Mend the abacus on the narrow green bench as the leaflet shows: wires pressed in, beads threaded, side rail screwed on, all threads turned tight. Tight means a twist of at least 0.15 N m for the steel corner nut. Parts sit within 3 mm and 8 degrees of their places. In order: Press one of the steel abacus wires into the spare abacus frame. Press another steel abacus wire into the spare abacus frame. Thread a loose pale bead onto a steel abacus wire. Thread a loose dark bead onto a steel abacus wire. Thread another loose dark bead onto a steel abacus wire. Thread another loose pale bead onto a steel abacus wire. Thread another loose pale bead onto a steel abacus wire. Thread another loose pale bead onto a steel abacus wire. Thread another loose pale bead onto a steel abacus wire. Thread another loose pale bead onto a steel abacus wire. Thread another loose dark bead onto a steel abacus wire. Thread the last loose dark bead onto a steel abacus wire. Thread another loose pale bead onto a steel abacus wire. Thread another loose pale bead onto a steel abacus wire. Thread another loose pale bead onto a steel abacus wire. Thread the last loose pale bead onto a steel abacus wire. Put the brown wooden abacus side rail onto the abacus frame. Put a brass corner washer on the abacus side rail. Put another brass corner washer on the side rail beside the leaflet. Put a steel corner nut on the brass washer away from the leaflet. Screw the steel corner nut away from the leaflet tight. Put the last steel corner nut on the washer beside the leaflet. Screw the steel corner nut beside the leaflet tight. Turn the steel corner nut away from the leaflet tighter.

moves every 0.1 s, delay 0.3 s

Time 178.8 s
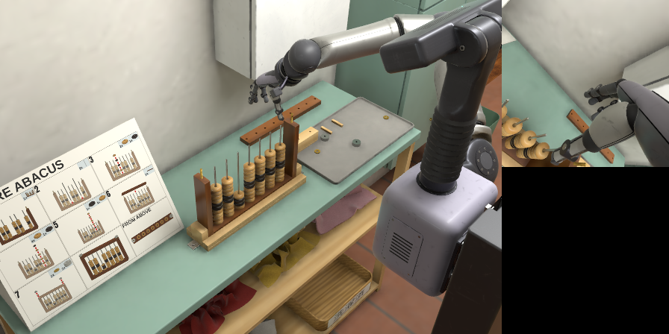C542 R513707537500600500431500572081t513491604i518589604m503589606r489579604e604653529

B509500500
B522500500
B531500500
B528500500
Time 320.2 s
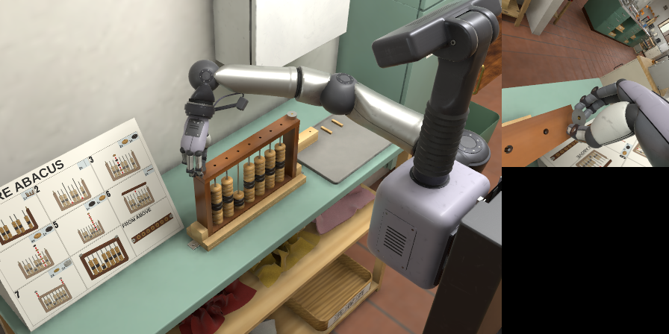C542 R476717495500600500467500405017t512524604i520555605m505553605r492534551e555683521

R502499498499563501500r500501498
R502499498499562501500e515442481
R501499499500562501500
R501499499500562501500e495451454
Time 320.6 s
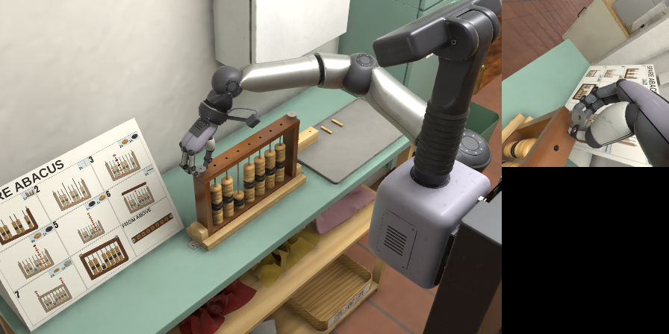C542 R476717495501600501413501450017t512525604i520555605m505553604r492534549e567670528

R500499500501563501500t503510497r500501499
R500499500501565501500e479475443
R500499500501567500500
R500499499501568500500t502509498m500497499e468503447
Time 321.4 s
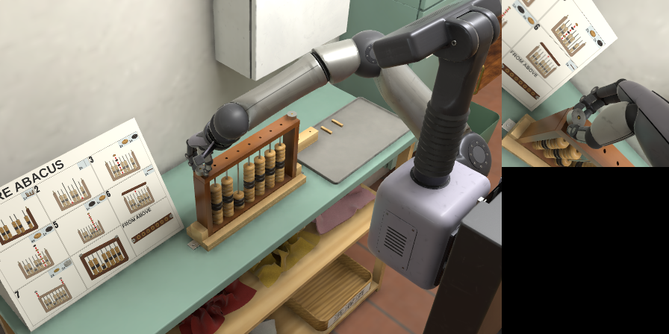C542 R476717495500600499450501587017t512525604i520555605m505553604r492536547e556651496

R500499499500500500500t501497500i500504500m500504500
R500500499t501497500i500503500
Rr500499501
R501500499500499500500m500502500r500499504
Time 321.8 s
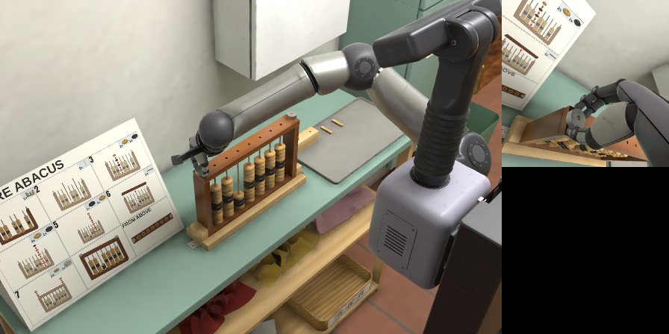C542 R476717495500600500465500594022t511522604i520557605m505556604r492536547e555652495

R501499500500484500500t501499500r500498505
R500499500500461500500r500498505e520492530
R501499500500443500500m500501501r500499505
R501499500499434500500t500499500
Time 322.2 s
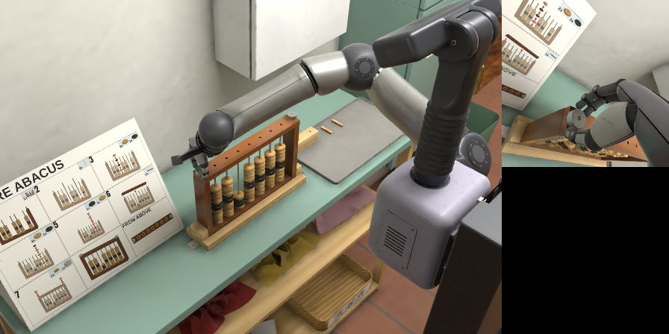C542 R476717495500600500463500593027t512520604i520560605m505559605r492535549e555652495

R501499500499434500500e526517558
R500499500499436500500
R499500500500438501500r500500501e512546553
R499500500500438501500
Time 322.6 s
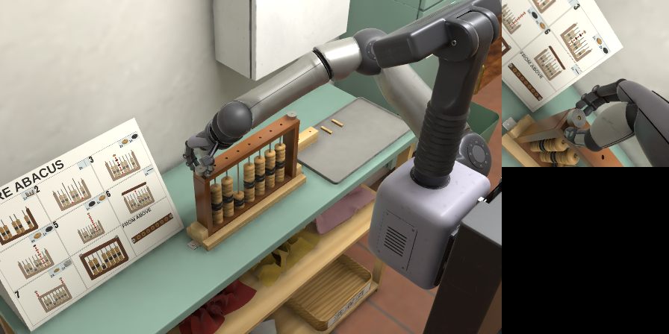C542 R476717495501600500413501550028t513519604i520560605m505560605r492533554e565652512

R499500501500438501500e493561530
R500499501499437500500
R500500500499436500500t500504500i500495500m500495500
R500499499499435500500
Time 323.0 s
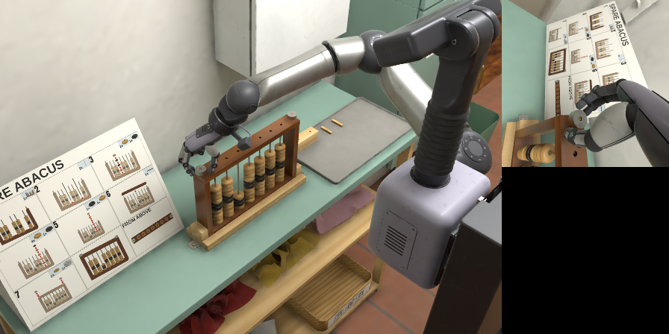C542 R476717495501600501403501475029t513519604i520560605m505560605r492533555e567669528

R499500498500440501500t500504500m500494500
R500499497500459501500t500504501i499500500m500499500
hold
R502499499500494500500t500501500i499499500m500498500
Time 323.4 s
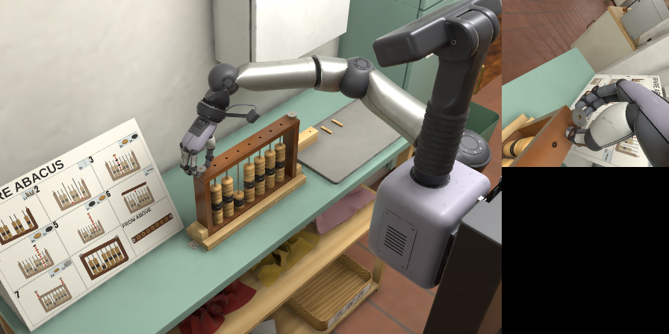C542 R476717495501600500448501414022t513522604i521557605m505557606r492533555e556683523

Rt500505498i500496499m500496498r500501499
Rr500500497
Ri500496500m500495499
R501499500501506500500t501507498i500496499r500500498e503501506
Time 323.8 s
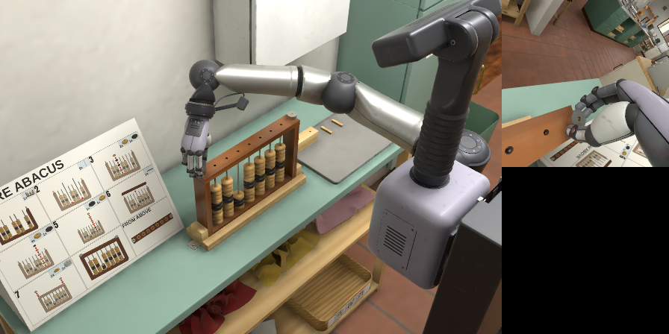C542 R476717495500600500473500404020t512523605i520556605m505555606r492533555e552683518

R500499500501525500500t501508498i499495499m500495499r500500498
R501499500501545500500r500500498e533490534
R502499500500559501500i499496499r500500498
R502499499500563501500t502510498i499495499r500500498
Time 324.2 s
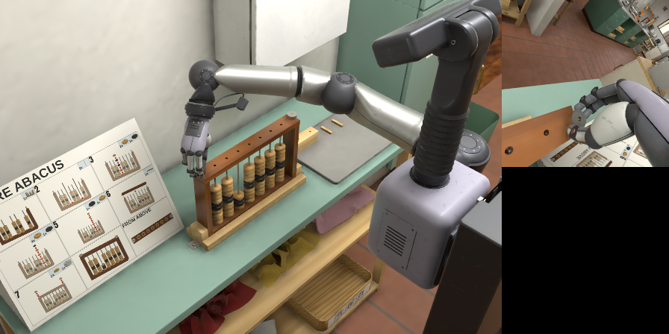C542 R476717495500600500469500405018t512523604i520554605m505554606r492534553e554683521

R501499499499563501500i499494499m500495498r500500498
R501499498499562501500t502511497r500500498
R501499498500562501500r500501498e507440467
R501499499500562501500i499494498m500494498
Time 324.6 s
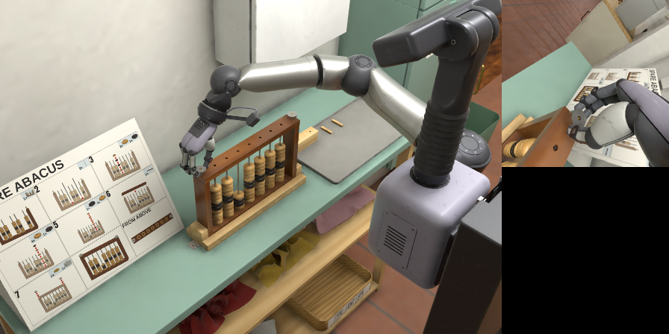C542 R476717495501600501415502447017t512524604i520555605m505553606r492534550e566672528

R500499499501563501500e489458446
R500499500501565501500
R499499500502567501500t503511497r500501499e474486441
R499499500502568501500
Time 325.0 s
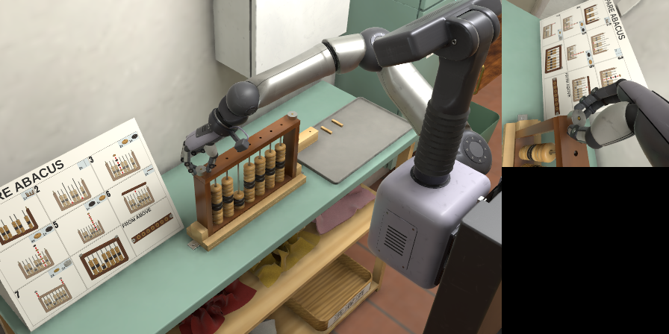C542 R476717495501600499402501520017t512524604i520554606m505553605r492535548e566653515

R500499499501556501500t501505499i500497499m500497499e472510460
R500499498501534500500t499500500i500499500m500501500r500499501
R500499499t500499500i500502500m500502500r500499501
Rt501497500i500503500m500503500
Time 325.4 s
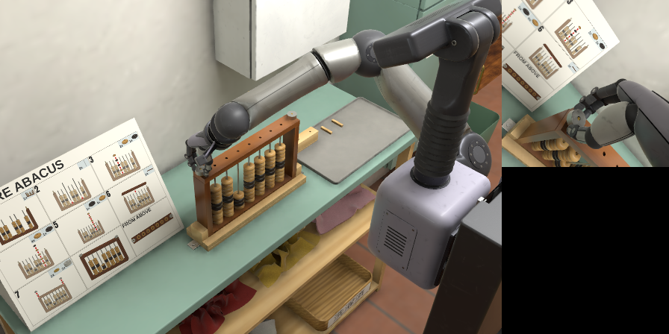C542 R476717495500600500447501585017t512524604i520554605m505553606r492536547e557651496

Rt501497500i500504500m500504500
Rt501496500i500504500m500504500
Rt500498500m500504500r500500501
Rr500499504
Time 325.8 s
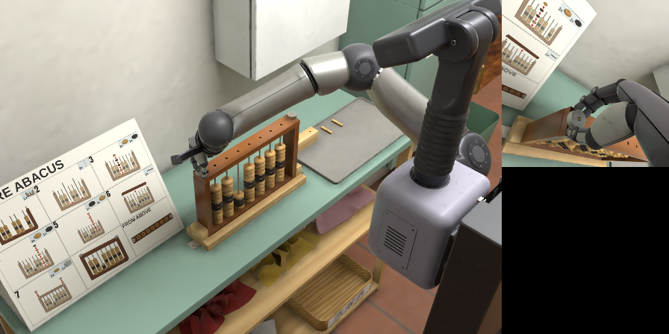C542 R476717495500600500464500593022t511521604i520556605m505556606r492535548e555652494

Rt501500500r500499505
Rr500499505
R501499500500488500500r500500504
R501500500500466500500e518491527
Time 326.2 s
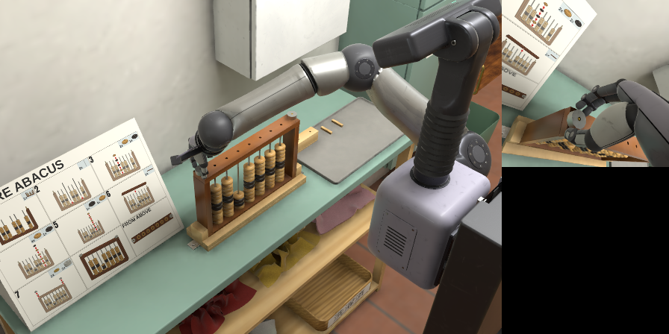C542 R476717495500600500464500593028t512519604i520560605m505560606r492534550e555652494

R501500500500446500500
R501500500499435500500e529502555
R501499499499434500500
R500499499499435500500e521529558
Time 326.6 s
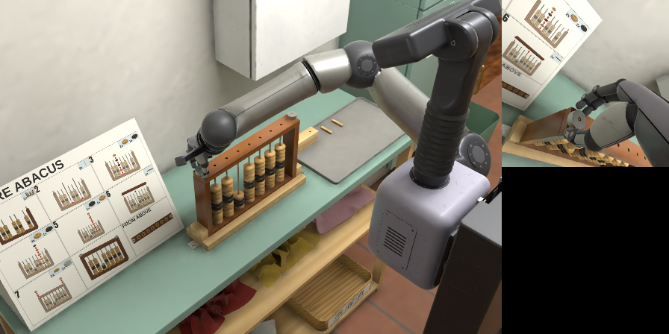C542 R476717495501600500443500582028t513519604i520560605m505560606r492534555e559650501

R500499500500437501500
R500500500499438501500e506555547
R500500501499439501500
R500500501499438500500e485560518
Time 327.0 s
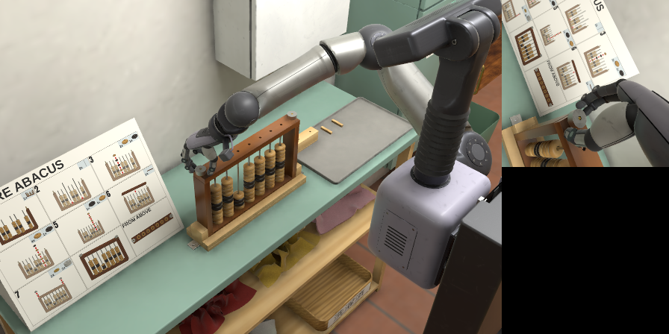C542 R476717494501600500401501516028t513519604i520560605m505560606r492534555e567658520

R499500501500436500500t500504500i500496500m500495499
R499500499500435500500t500505500i500495500m500494499
R499500498500437500500i500495500m500494500
R500499498499455501500t500504500i499500500m500499500
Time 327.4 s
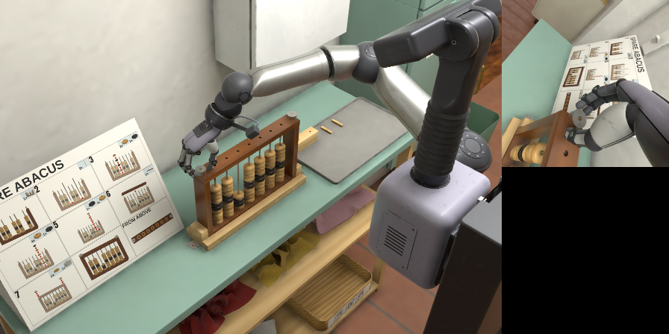C542 R476717495501600500417501444028t513519604i520560605m505560606r492534555e564678529

R501499498499476501500t500501500i499498500
Rt500506499i499497499m500498499r500500499
Rt501508497i500495498m500496498r500500497
Rt501505499i500497499m500498499
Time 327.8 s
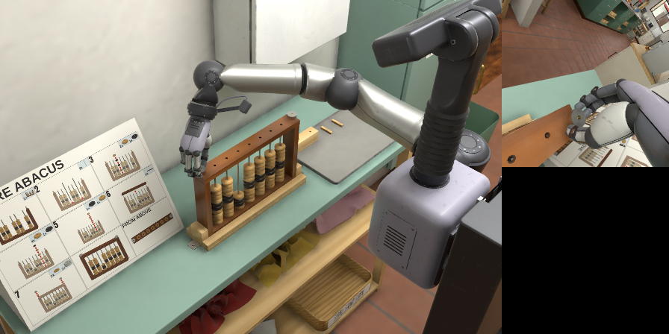C542 R475717495500600500470500405020t513523605i520556606m505555605r492534555e552684519

Rt501505498i500496499m500498499
Rr500500498e498505500
Rt501507498i499495499m500497499r500500498e498509500
R501499499500502500500r500500498
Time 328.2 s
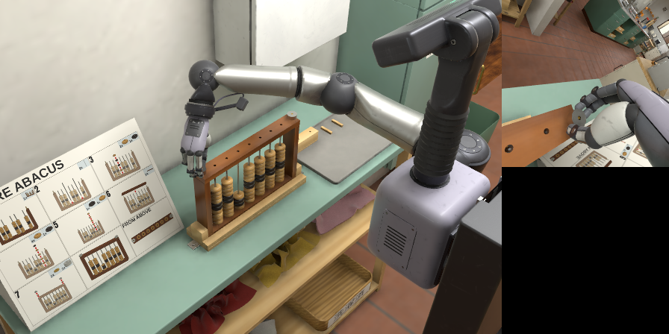C542 R476717495500600500473500404018t513524604i520555605m505555605r492534552e552684518

R501499500501518500500t501508498r500500498e514507518
R501499500501539500500r500500498
R502499500501556500500r500501498e538493538
R502499499500563501500t501509498i500495499m500497499
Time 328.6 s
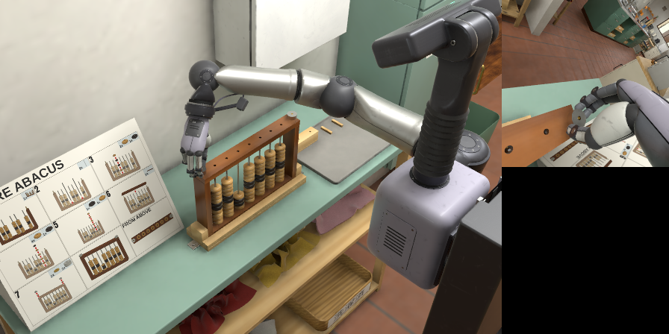C542 R476717495500600500467500406018t512524604i520555605m505554604r492534550e553686520

R502499498499563501500t502509498i499494499m500496499r500501499
R501499498499562501500r500501499e520459503
R501499498499562501500
R501500498500563501500i499494498r500501499e497460479
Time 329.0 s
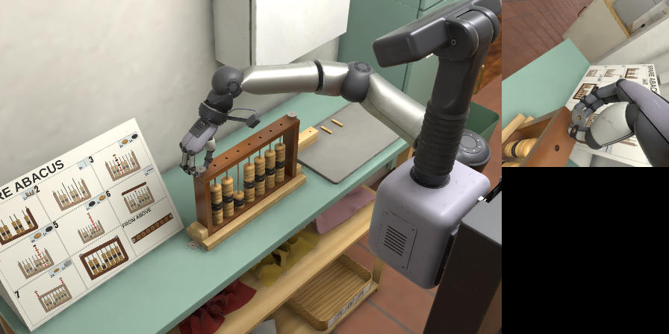C542 R476717495501600501413501451017t512525604i520555605m506554605r492535548e565680530

R500500499500565501500
R500499499501566501500e478473461
R499499499501568500500
R500499499501568500500
